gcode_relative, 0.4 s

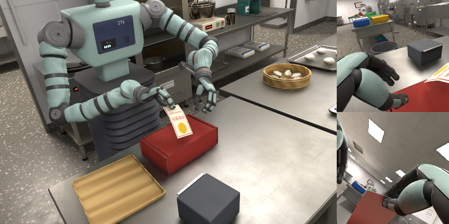R 532 -58 172, 83 16 -53, 54 1 84, 0, tips 12 34 104, 17 41 105, 4 47 104. L 571 38 140, 12 -61 -78, -99 -3 -14, 26, tips 12 -20 104, 18 -59 105, 3 -58 105. Base. Camera 1164 -509 591, -72 49 -49, 61 79 -10

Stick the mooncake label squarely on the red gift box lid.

T1 G91 G1 X-5.6 Y4.1 Z-0.7 A-0.3 B-0.4 C-0.1 S0.0
T1 M100 (thumb) 0.3 1.2 -1.3
T1 M100 (index) 0.1 -0.7 1.0
T1 M100 (middle) 0.0 -1.9 -0.6
